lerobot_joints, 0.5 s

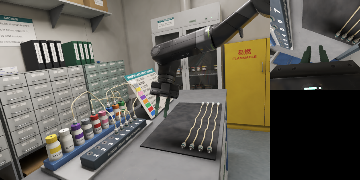R joints 9 31 67 30 84 52, 582 -31 135, 6 49 -87, -90 -35 -26, 24. Torso joints 339. Base. Camera 331 519 356, 53 -82 -19, -85 -52 -13
{"j1.pos": 9.3, "j2.pos": 31.1, "j3.pos": 67.2, "j4.pos": 29.9, "j5.pos": 84.0, "j6.pos": 52.3, "grip.pos": 21, "t1.pos": 339.0, "forward.pos": 0.0, "left.pos": 0.0, "turn_left.pos": 0.0}

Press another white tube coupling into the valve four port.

{"j1.pos": 19.4, "j2.pos": 32.6, "j3.pos": 74.5, "j4.pos": 39.0, "j5.pos": 89.3, "j6.pos": 55.9, "grip.pos": 21, "t1.pos": 339.0, "forward.pos": -0.2, "left.pos": -0.2, "turn_left.pos": 0.0}
